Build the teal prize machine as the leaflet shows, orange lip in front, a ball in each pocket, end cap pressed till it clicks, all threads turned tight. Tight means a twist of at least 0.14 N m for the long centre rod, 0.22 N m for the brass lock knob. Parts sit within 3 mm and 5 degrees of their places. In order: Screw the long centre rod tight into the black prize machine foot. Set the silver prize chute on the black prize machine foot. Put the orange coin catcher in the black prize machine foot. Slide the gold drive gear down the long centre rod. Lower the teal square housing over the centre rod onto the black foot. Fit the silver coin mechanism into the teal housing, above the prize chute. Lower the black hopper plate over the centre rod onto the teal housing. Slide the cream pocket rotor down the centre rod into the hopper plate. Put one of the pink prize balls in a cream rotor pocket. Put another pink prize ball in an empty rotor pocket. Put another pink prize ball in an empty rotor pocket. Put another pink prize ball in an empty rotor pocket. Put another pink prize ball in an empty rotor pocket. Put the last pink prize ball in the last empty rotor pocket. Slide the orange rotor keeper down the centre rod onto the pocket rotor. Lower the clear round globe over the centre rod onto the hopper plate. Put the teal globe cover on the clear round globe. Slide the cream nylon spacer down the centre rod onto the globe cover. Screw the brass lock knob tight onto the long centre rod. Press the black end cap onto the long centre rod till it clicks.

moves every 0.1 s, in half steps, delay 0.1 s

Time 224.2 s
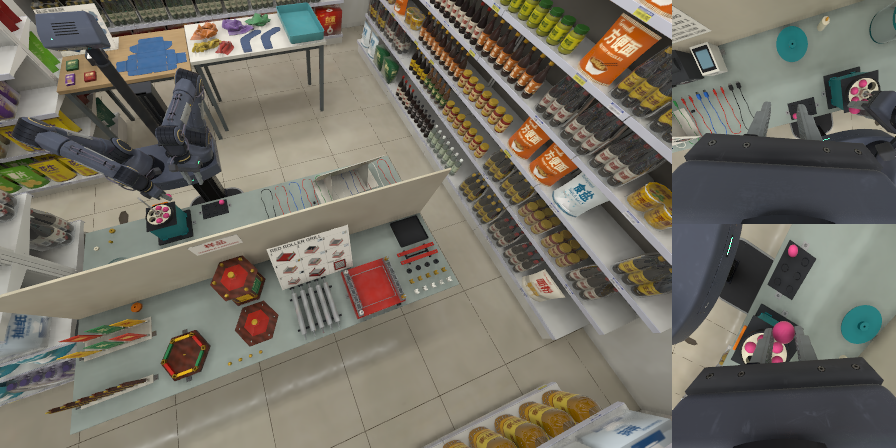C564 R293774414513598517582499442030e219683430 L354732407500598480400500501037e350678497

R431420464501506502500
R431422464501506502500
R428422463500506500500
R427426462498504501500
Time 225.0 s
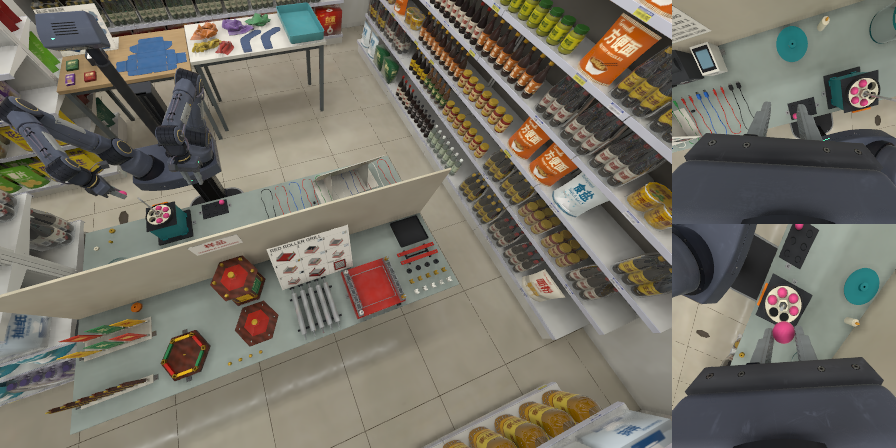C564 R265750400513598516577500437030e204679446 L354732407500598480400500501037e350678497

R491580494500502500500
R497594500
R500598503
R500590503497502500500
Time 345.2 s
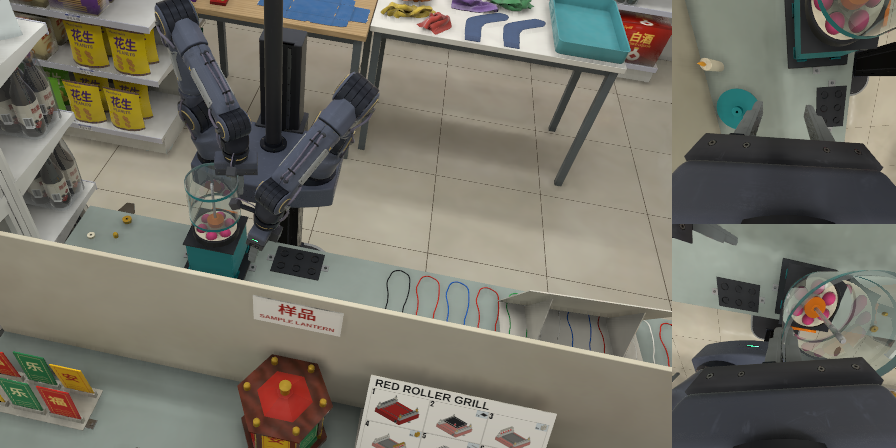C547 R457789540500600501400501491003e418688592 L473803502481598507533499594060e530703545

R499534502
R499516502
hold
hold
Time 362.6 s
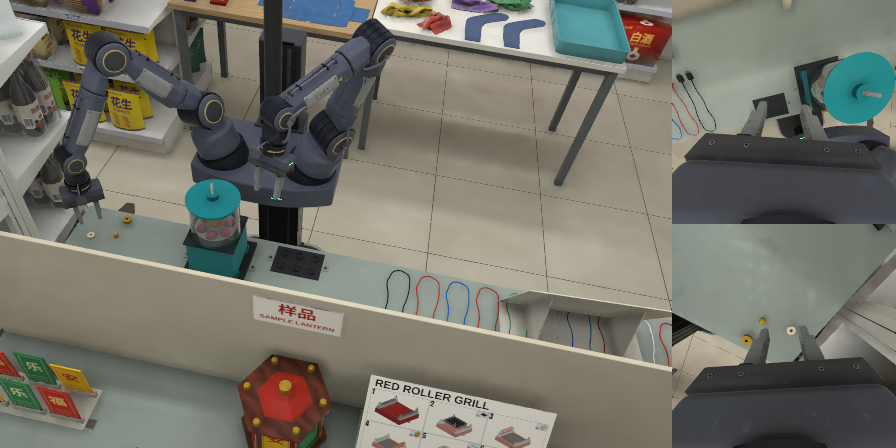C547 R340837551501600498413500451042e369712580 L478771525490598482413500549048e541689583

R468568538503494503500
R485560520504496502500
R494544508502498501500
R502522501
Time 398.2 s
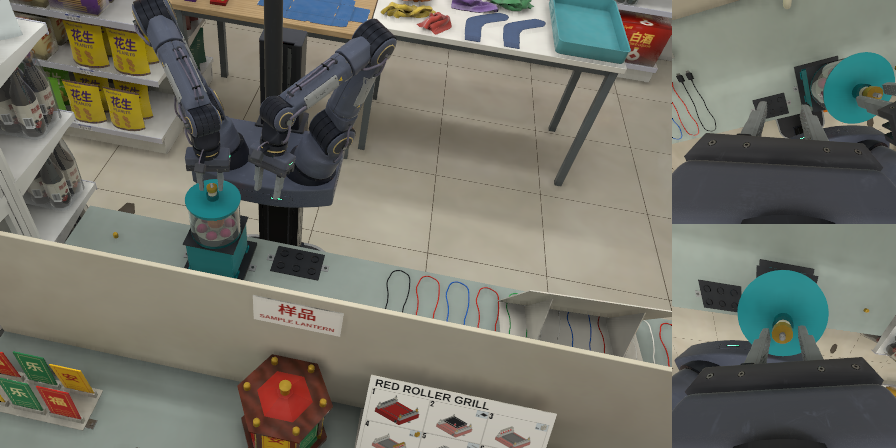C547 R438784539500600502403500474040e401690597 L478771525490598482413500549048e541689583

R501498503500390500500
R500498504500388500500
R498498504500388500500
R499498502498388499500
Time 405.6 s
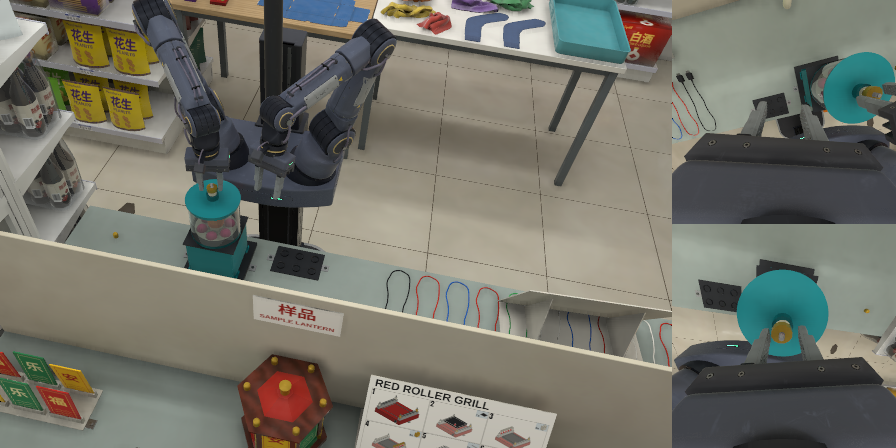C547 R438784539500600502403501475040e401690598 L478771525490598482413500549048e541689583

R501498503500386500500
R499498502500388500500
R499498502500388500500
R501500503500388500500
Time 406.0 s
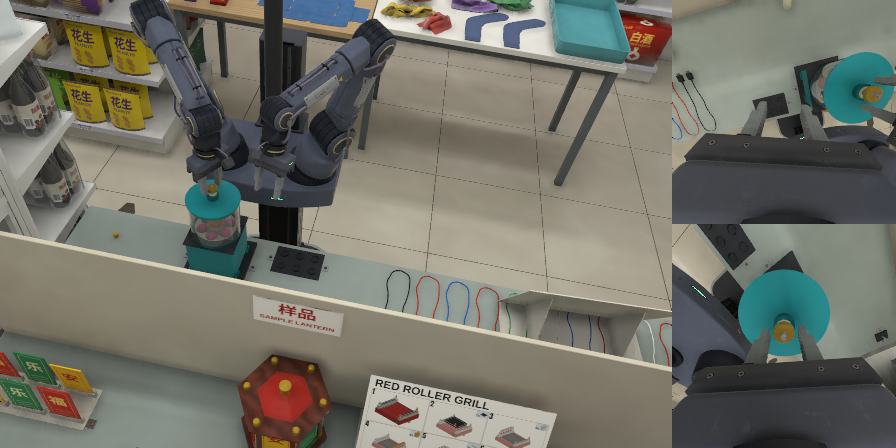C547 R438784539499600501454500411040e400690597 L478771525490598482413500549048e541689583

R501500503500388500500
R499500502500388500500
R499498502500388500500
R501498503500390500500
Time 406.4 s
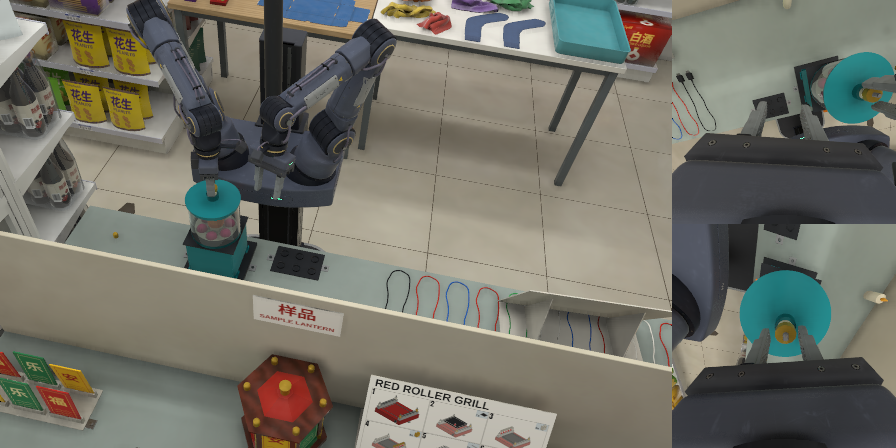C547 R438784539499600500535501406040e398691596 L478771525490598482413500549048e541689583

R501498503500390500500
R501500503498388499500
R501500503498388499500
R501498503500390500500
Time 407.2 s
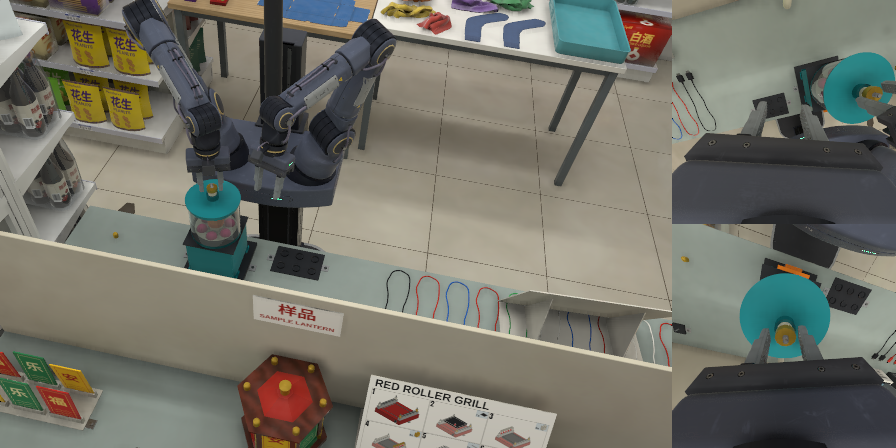C547 R439784539500600499598500522040e396691596 L478771525490598482413500549048e541689583

R501500503500500500460
hold
hold
hold
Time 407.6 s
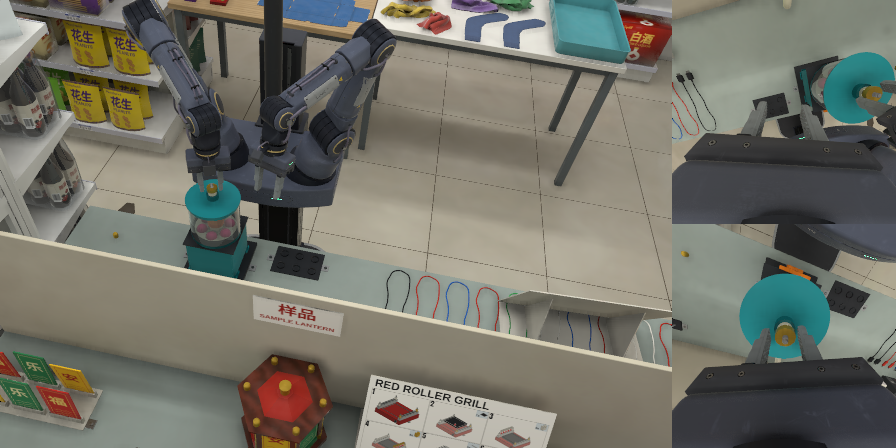C547 R439784539500600499597500523028e396691596 L478771525490598482413500549048e541689583

hold
hold
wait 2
R497498503500548500500
R497498503500594500500
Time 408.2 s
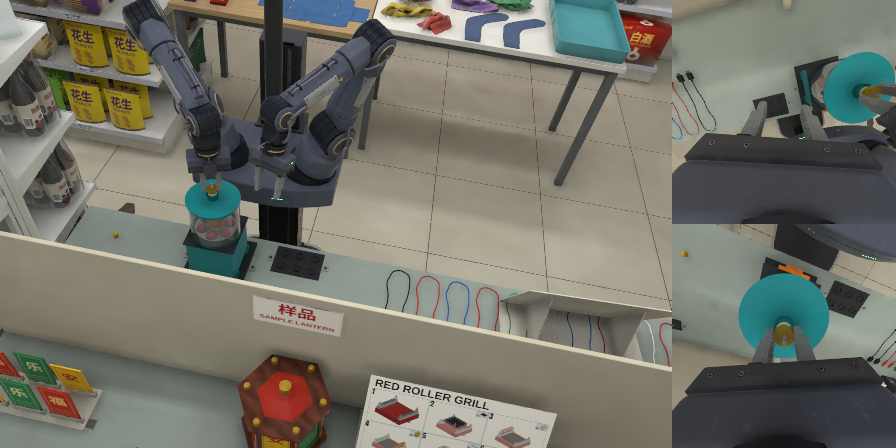C547 R439784539500600499598500518027e396691596 L478771525490598482413500549048e541689583

R497498503499610502500
R495498502499610502500
R495498502499612502500
R494498504499614502500
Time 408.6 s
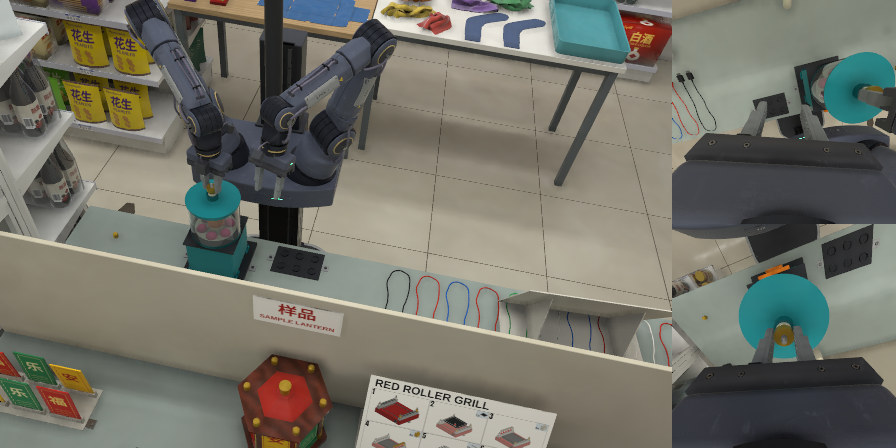C547 R439784539499600499582500442027e398691596 L478771525489598482413500549048e541689583

R494498504499616502500
R494498504499616502500
R493498506499612502500
R493498506499612502500
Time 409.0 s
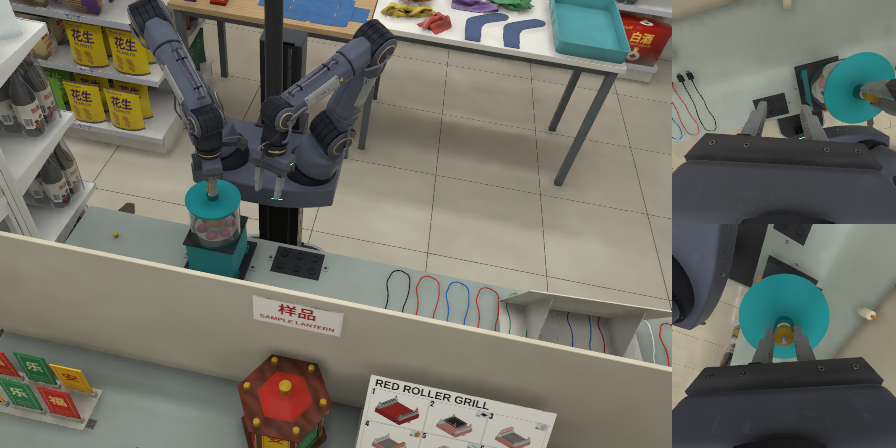C547 R439784539499600500511500401027e400690597 L478771525489598482413500549048e541689583

R493498506502612501500
R492498508502612501500
R492498508502614501500
R494498508502612501500
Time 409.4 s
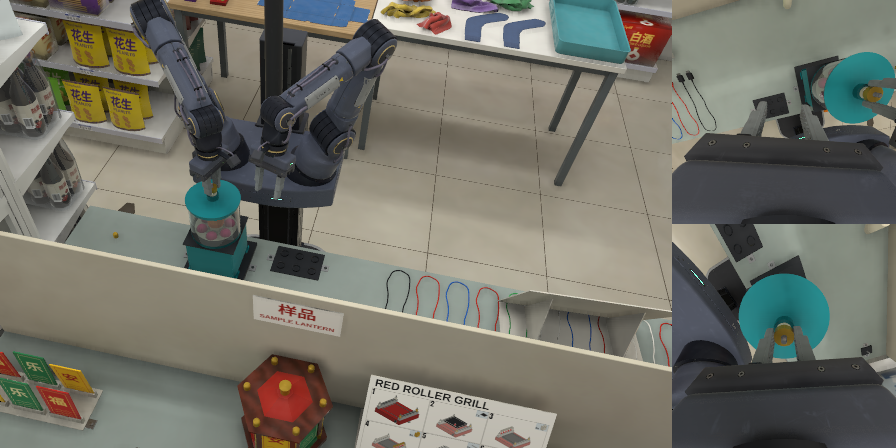C547 R439784539499600501434500425027e401690597 L478771525489598482413500549048e541689583

R494498508502612501500
R494498508502612501500
R496498509502614501500
R496498509502612501500
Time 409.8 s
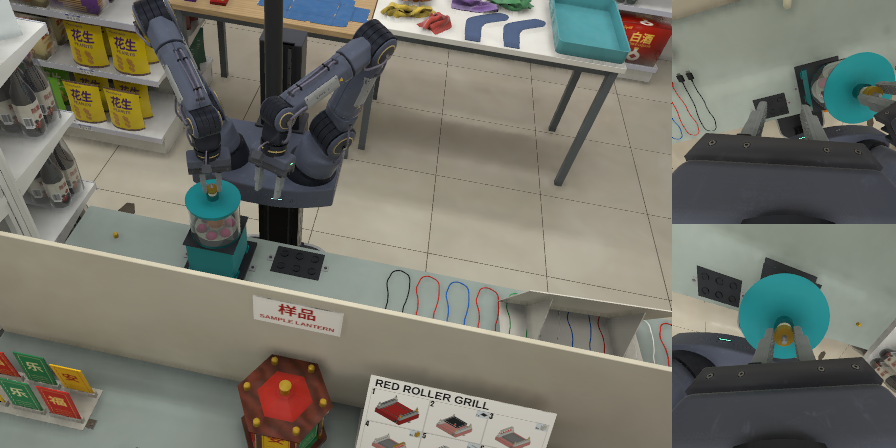C547 R439784538500600501400500499027e402689598 L478771525489598482413500549048e541689584

R496498509500614500500
R498498510500614500500
R498498510501612498500
R499498508501612498500
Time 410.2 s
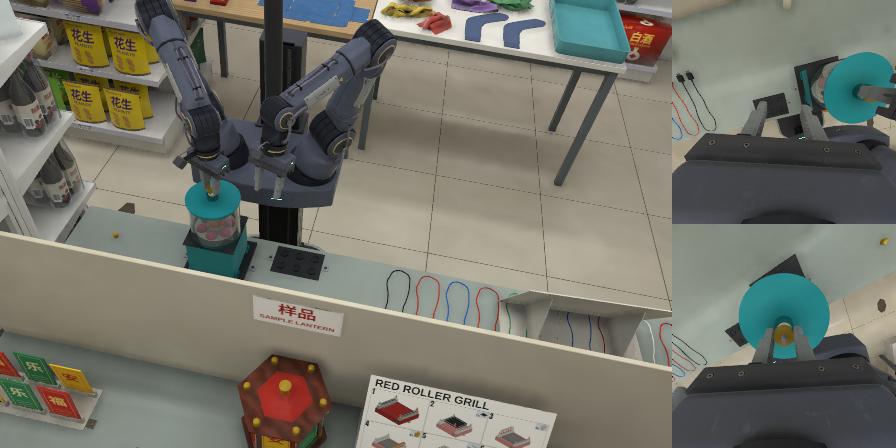C547 R439784539501600500432500573027e404689599 L478771525490598482413500549048e541689584

R499498508501614498500
R499498506501612498500
R499498506501612498500
R499498506500612500500e514496508
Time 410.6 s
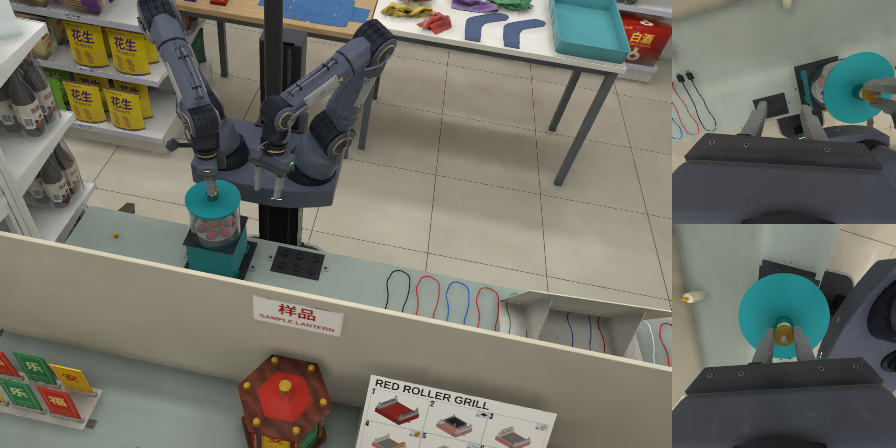C547 R439784539501600499509500600027e405689600 L478771525490598482413500549048e541689583

R500498504500612500500
R500498504500604500500
R498498504500568500500
R498498504500526500513
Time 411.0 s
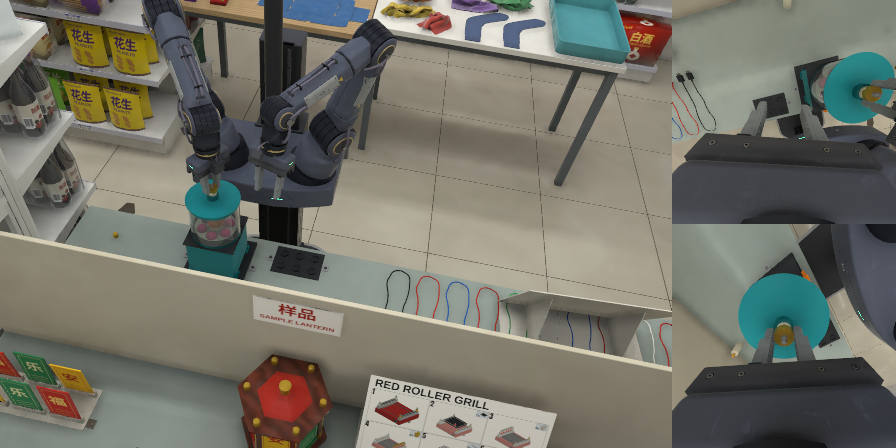C547 R439784539501600499576500565027e407688601 L478771525490598482413500549048e541689583

hold
hold
hold
hold
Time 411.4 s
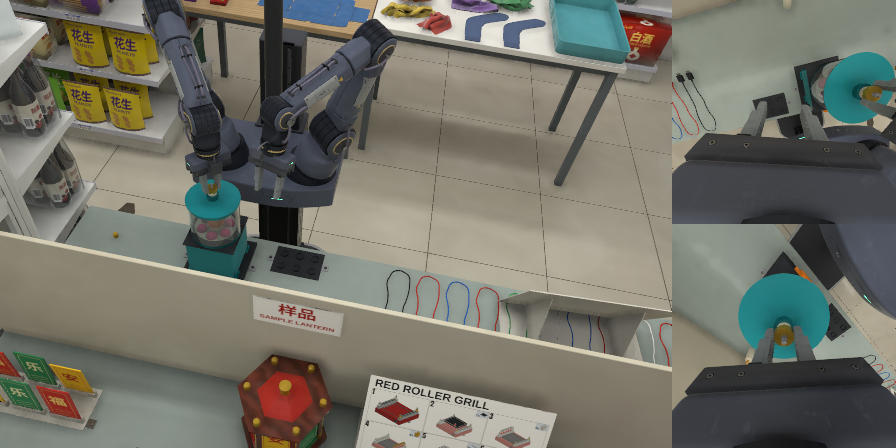C547 R439784539501600499579500562033e407688601 L478771525490598482413500549048e541689583

hold
hold
hold
R501498503500454500500
R501498503500408500500
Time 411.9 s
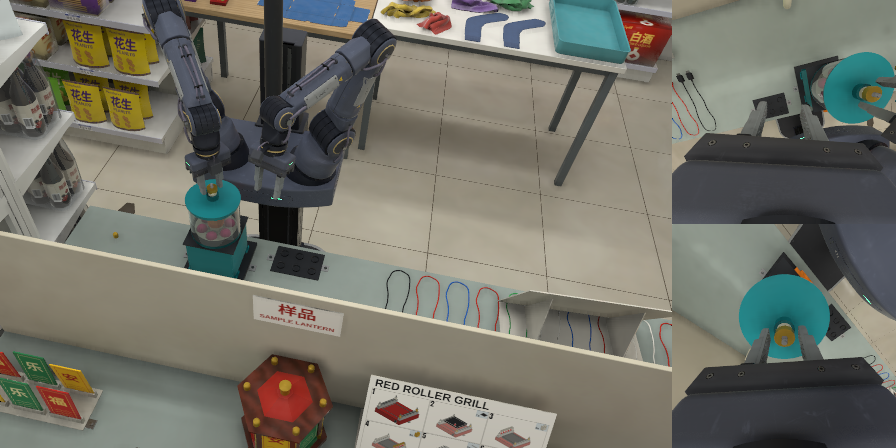C547 R439784539501600499576500565040e407688601 L478771525490598482413500549048e541689583

R499498502500390500500
R501500503500388500500
R501500503500388500500
R501500503500388500500
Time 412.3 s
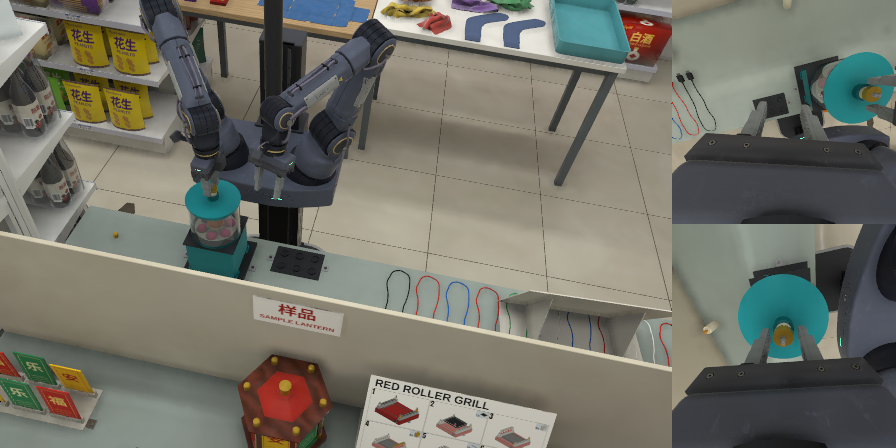C547 R439784539501600500505500600040e405688600 L478771525490598482413500549048e541689583

R501498503500390500500
R501498503500390500500
R499498502500386500500
R498500504500386500500
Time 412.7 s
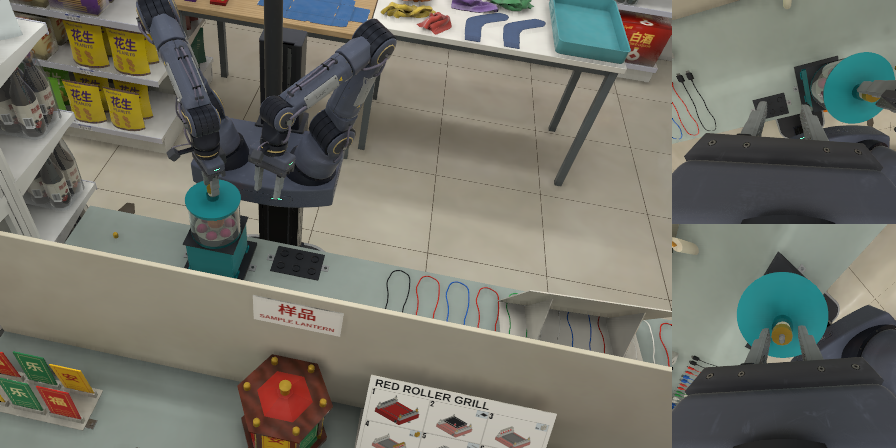C547 R439784539501600501429500571040e403689599 L478771525490598482413500549048e541689583

R500500504500390500500
R501498503500390500500
R499498502500388500500
R499500502500388500500
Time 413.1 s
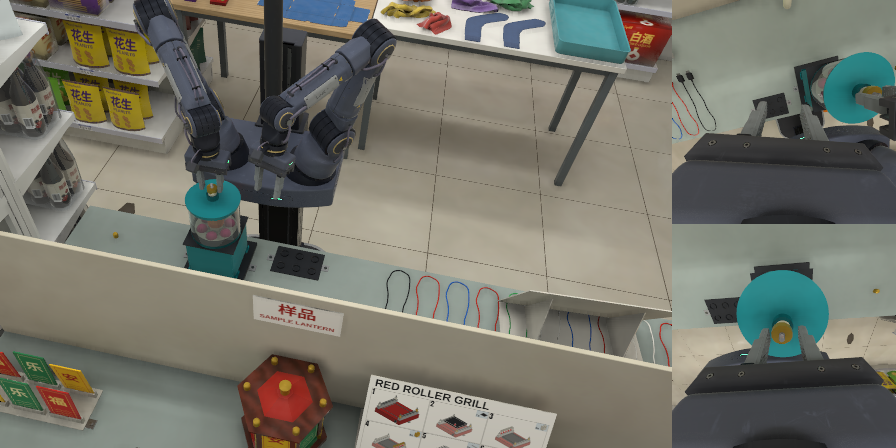C547 R439784539500600501400500495040e402690598 L478771525490598482413500549048e541689583

R499500502500388500500
R501498503499388502500
R501498503499388502500
R499500502500388500500
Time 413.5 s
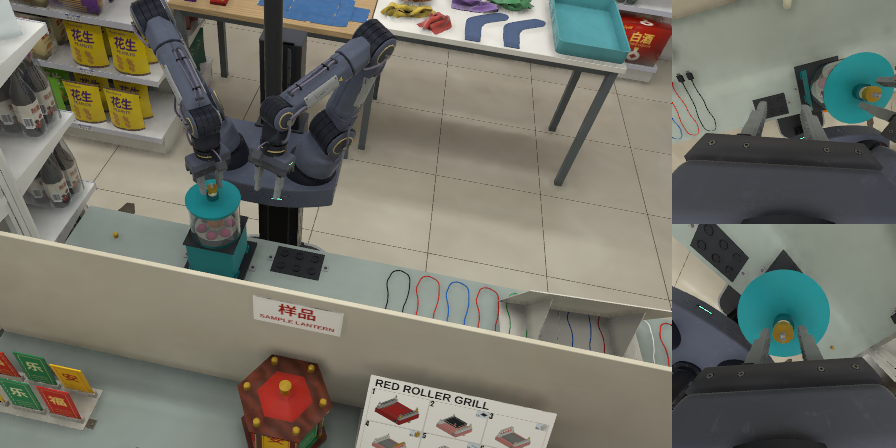C547 R439784539499600501437500422040e400690597 L478771525490598482413500549048e541689583

R499500502500390500500
R501498503500388500500
R501498503500388500500
R499498502500390500500
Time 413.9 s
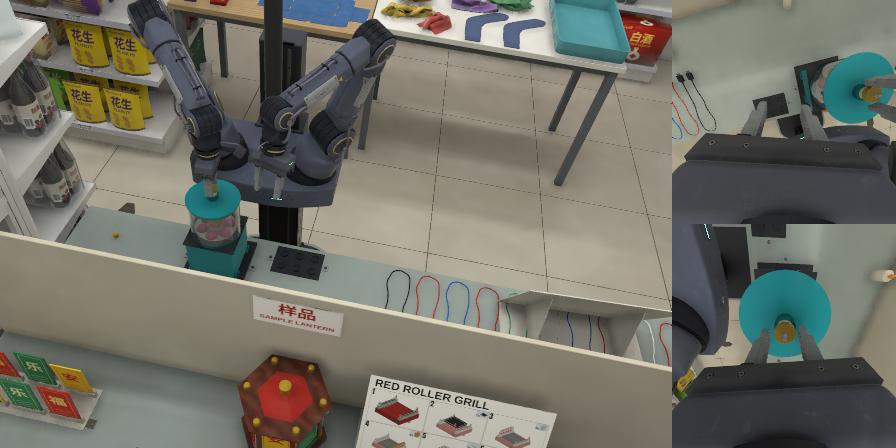C547 R439784539499600500514500401040e399691596 L478771525490598482413500549048e541689583

R499498502500388500500
R501498503500388500500
R501500503500388500500
R501500503500388500500
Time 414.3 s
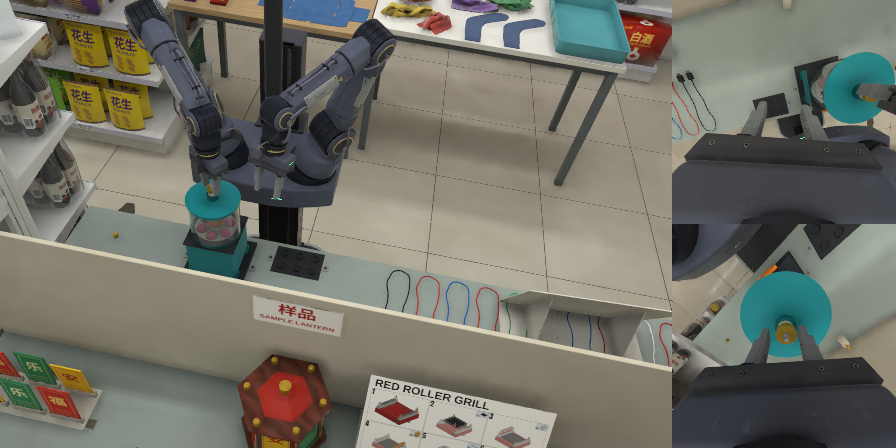C547 R438784539499600499583501445040e397691596 L478771525490598482413500549048e541689583

R501498503498390499500e497500503
R501498503498396499500
R501498503500434500500
R499500502500476500500
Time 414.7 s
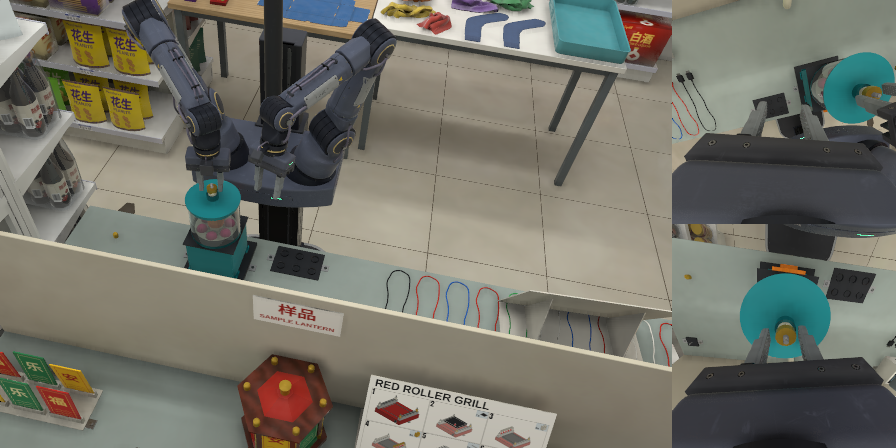C547 R439784539500600498598500518040e396691596 L478771525490598482413500549048e541689583

hold
R501498503500500500460
hold
hold
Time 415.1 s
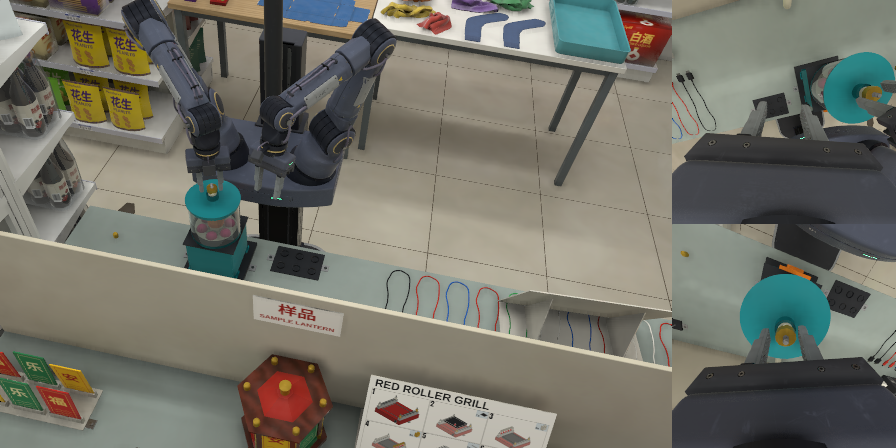C547 R439784539500600499597500522040e396691596 L478771525490598482413500549048e541689583

hold
R499500502
hold
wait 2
R497500501500546500500
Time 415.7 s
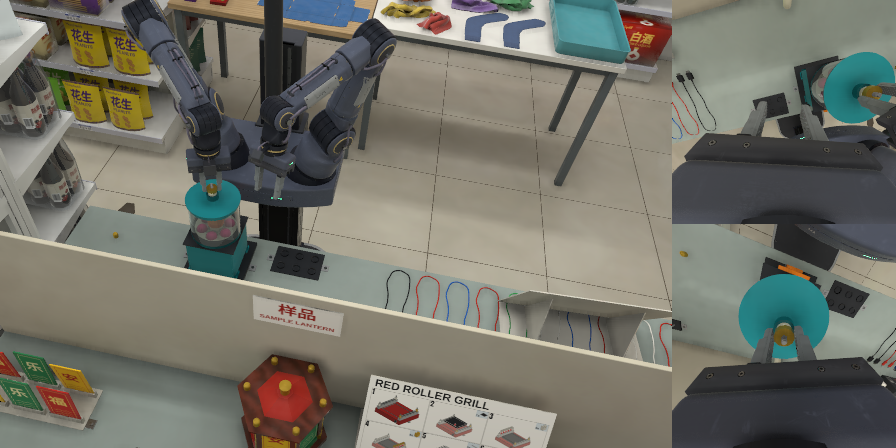C547 R439784539500600499597500522029e396691596 L478771525490598482413500549048e541689583

R497500501500590500500
R497500501499608502500
R496500500499610502500
R495500502500612500500
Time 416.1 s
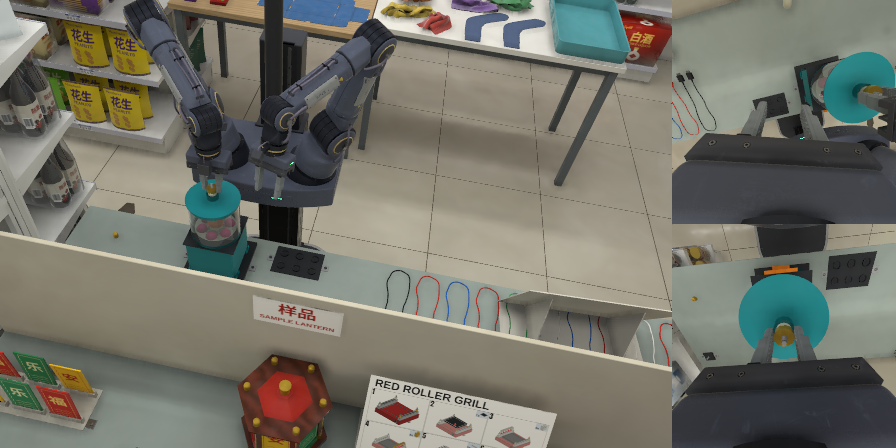C547 R439784539500600499592500461029e397691596 L478771525489598482413500549048e541689583

R493500501500610500500
R492500503499610502500
R492500503499608502500
R491500505501612503500
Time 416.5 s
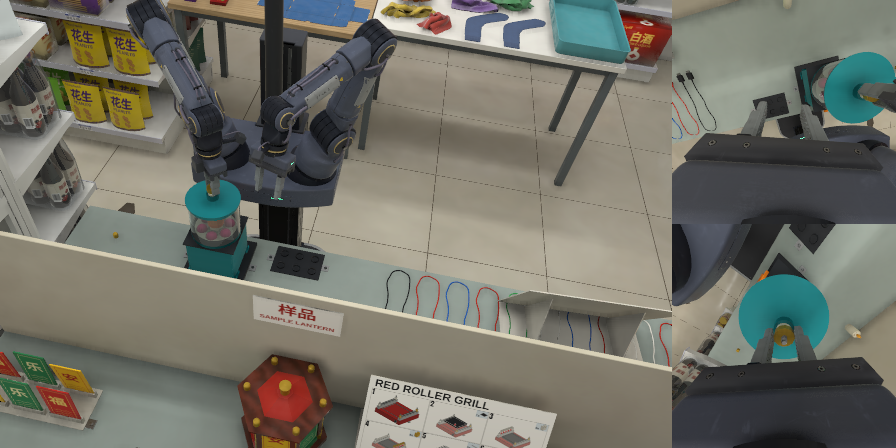C547 R440784539499600499536500407029e399690596 L478771525489598482413500549048e541689583

R491500505502612501500
R495500507500612500500
R498500505500608500500
R498500505502612501500
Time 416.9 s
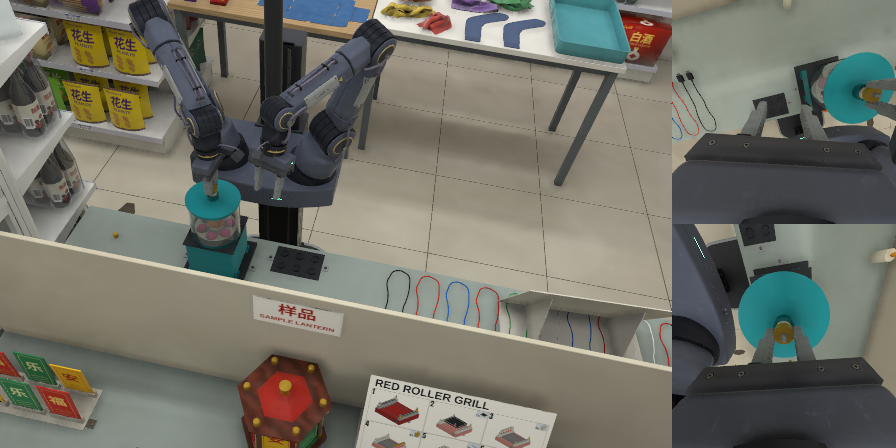C547 R439784539499600500457500410027e400690597 L478771525490598482413500549048e541689583

R498500505502610501500
R498500505502612501500
R498500505502612501500
R498500505502612501500
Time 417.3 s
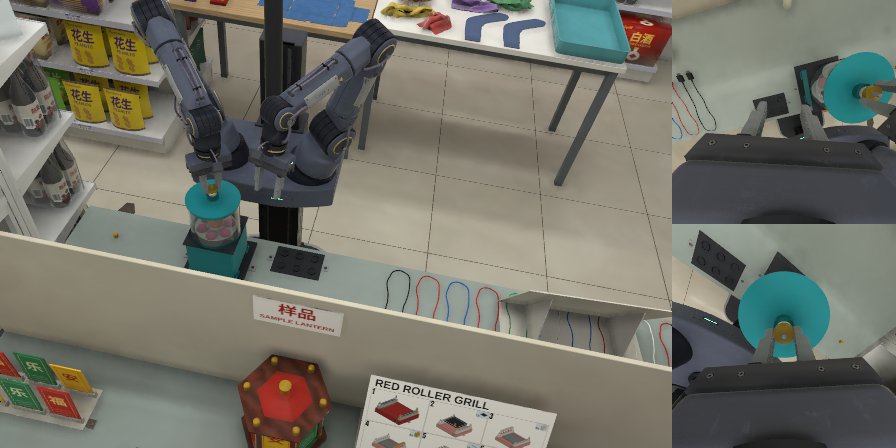C547 R439784539500600501405500468027e402689597 L478771525489598482413500549048e541689583

R498500505500610500500
R496500505500612500500
R496500505502614501500
R496500505502614501500
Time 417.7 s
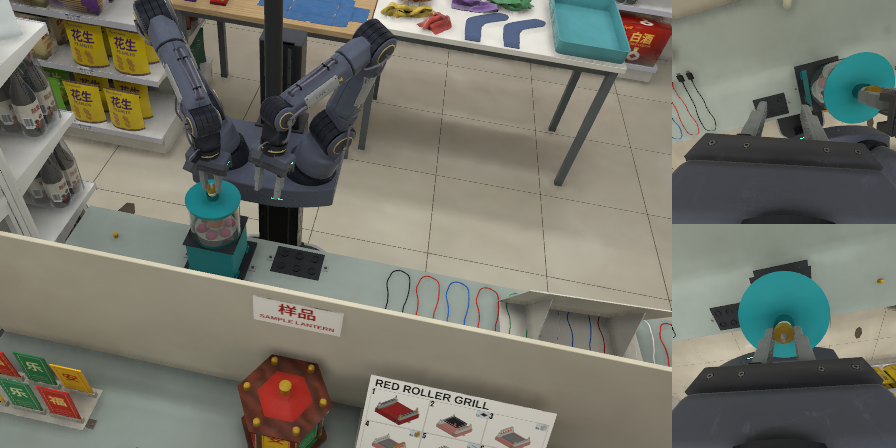C547 R439784539501600501411501546027e403689598 L478771525489598482413500549048e541689583

R496500505502606501500
R496500505500568500500
R493500506500530500500
hold
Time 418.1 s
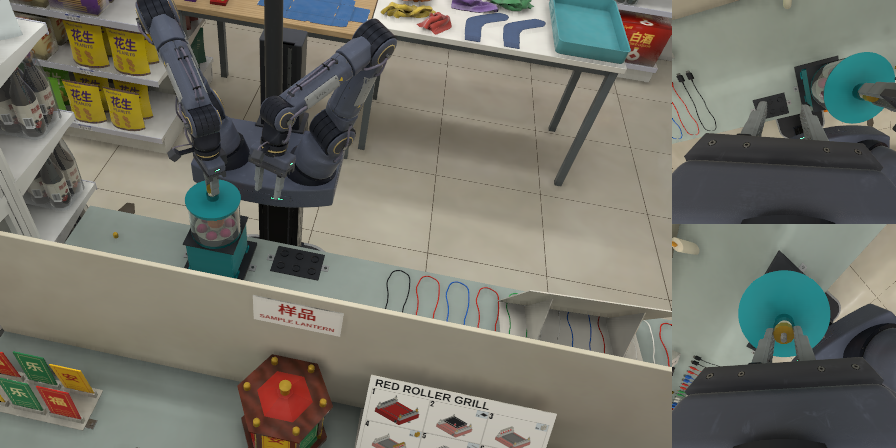C547 R439784539502600500451501587028e403689599 L478771525489598482413500549048e541689583

hold
R493500506502538501500
R493500506502564501500
R495500507501550503500
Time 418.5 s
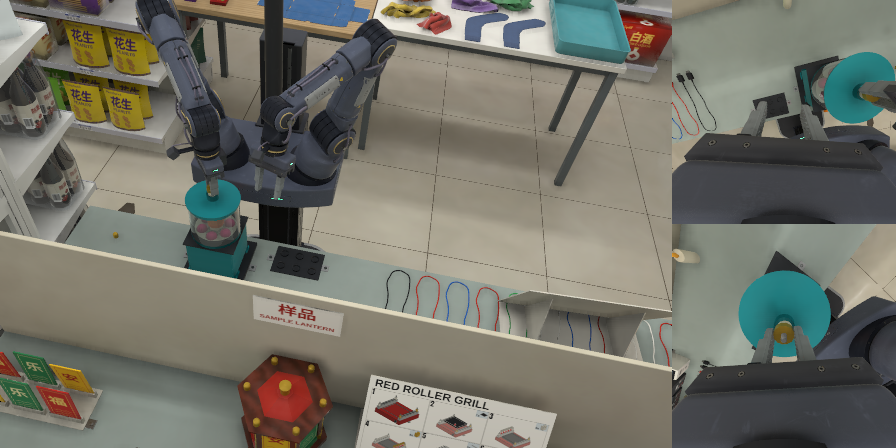C547 R439784539502600500466501594029e404689599 L478771525489598482413500549048e541689583

hold
R497500507502506501500
hold
R497500507502502501511
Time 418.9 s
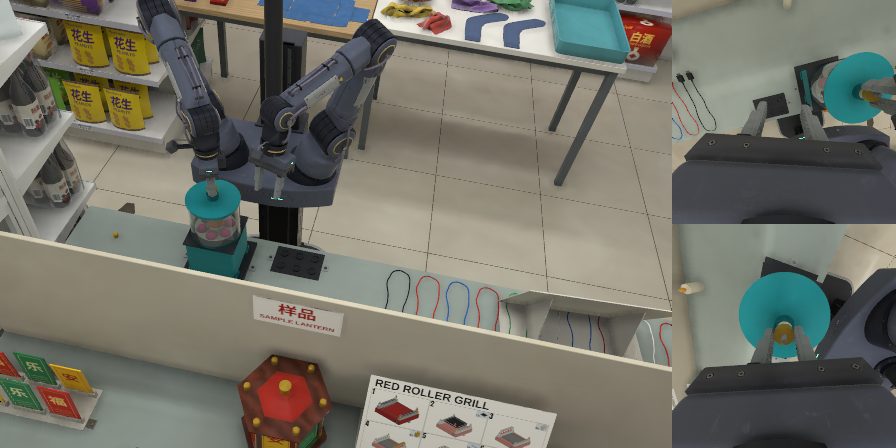C547 R439784539502600499480501598029e404689600 L478771525489598482413500549048e541689583

hold
hold
hold
hold
hold
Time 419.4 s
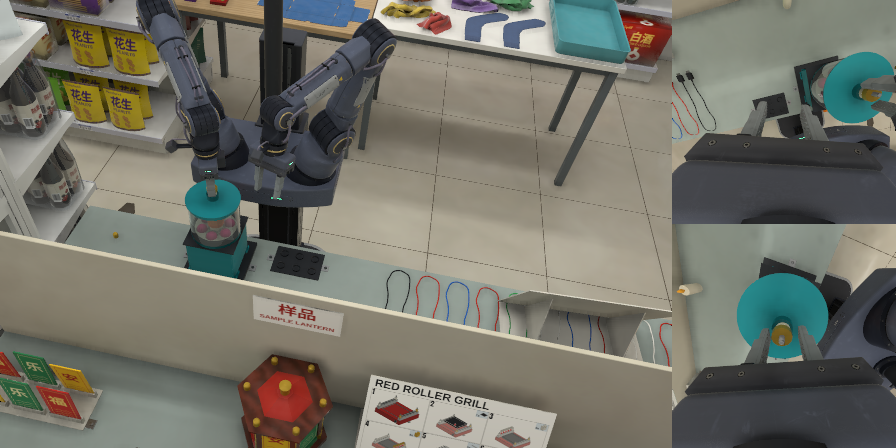C547 R439784540502600500481500598040e404689600 L478771525490598482413500549048e541689583

hold
hold
R501498503
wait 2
R499480502
R499460502
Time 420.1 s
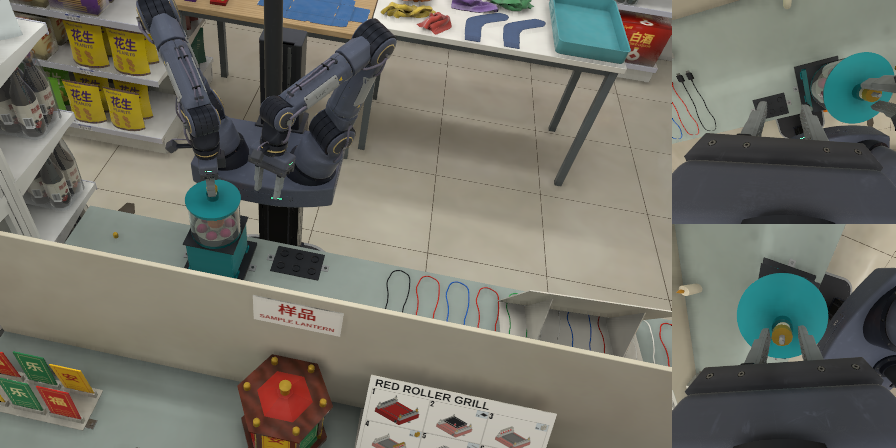C547 R439784539501600500481500598040e404689600 L478771525490598482413500549048e541689583

R498446504498498504500
R499440508499494508500
R503454523499490513500
R509472543497488516500
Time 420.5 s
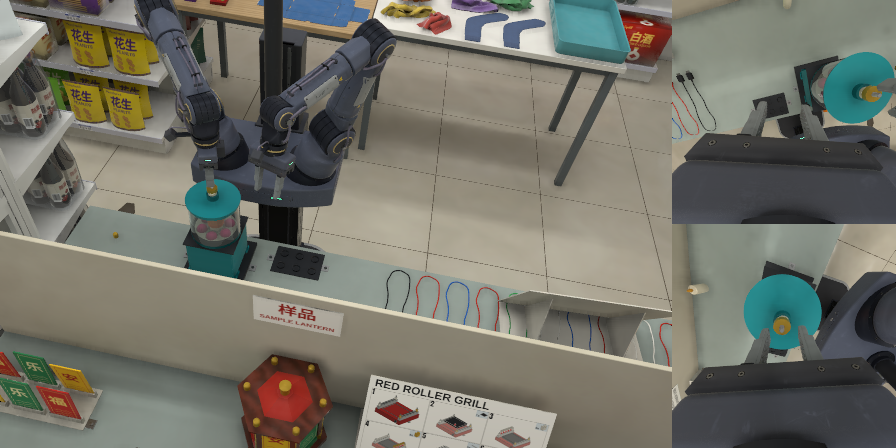C547 R438772540498600499478500598040e401689605 L478771525490598482413500549048e541689583

R514490563494486519500
R515498574494484519500
R512502562495488517500
R508502541497492512500
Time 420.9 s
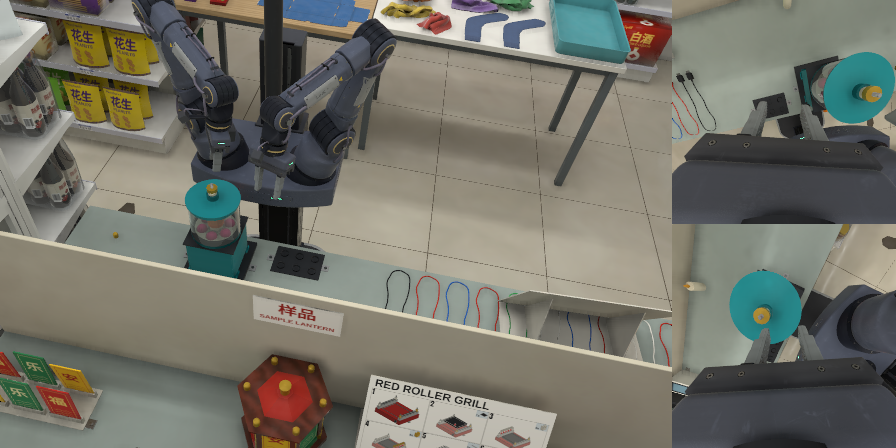C547 R441770553484599494468501595040e398689611 L478771525490598482413500549048e541689583

R505502519
hold
R501500503500500500500
hold
